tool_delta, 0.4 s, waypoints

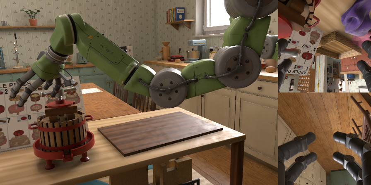R 498 132 1365, -6 91 41, -99 0 -15, 26, tips 19 -21 146, 18 21 146, -18 21 147, -18 -21 146. L -335 145 731, -61 75 27, -40 0 -92, 113, tips 19 65 146, 18 -64 147, -18 -64 147, -18 64 147. Base. Camera 413, -1 21 98, 100 4 0

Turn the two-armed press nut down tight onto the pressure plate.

R500500500500500500501t500500501i500501501m500500500r500500500 L493501506500499500501t500499500i500500500m500500500r500500500 B500500500
